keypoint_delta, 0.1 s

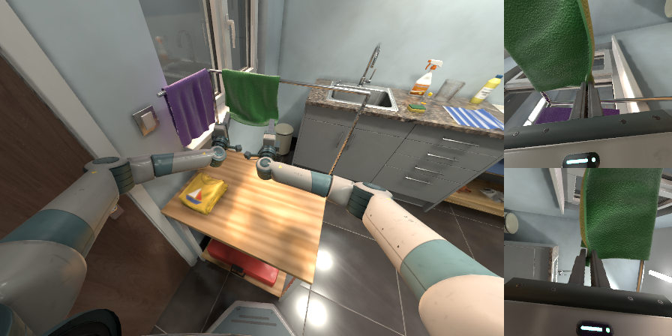R 93 413 701, 16 -17 97, -2 -98 -17, 11. L -118 414 771, 11 -17 98, 2 99 17, 3. Base. Head 4 45. Camera 1517, 0 71 70, 100 0 0

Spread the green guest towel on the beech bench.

R500501501501494499501505501 L501501501499495499499504501 B496502495 E500500
